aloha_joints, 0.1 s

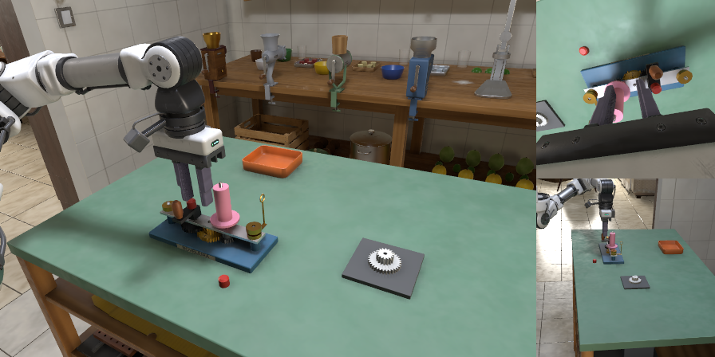R joints -40 108 68 126 62 96 99, 542 -167 124, 0 0 -100, 18 98 0, 32. Torso joints 567. Base. Camera 51 -495 458, 82 33 -47, 34 -94 -6
[-0.696, 1.889, 1.181, 2.204, 1.086, 1.672, 1.723, 0.29, 0.567, 0.000, 0.000, 0.000]

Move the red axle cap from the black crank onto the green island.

[-0.772, 1.846, 1.192, 2.163, 1.131, 1.714, 1.844, 0.29, 0.567, 0.000, 0.000, 0.000]
